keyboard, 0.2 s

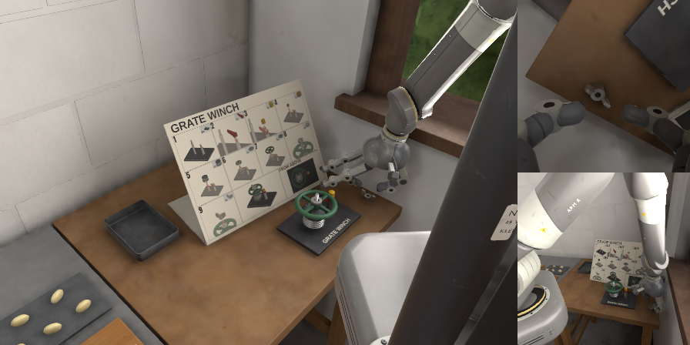R 312 685 856, -12 98 14, -99 -13 8, 40, tips 0 -32 157, 30 125 157, 0 30 160, -30 124 157. Base. Camera 726, 1 60 80, 100 -2 0

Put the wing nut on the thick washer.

> d1 f6 w1
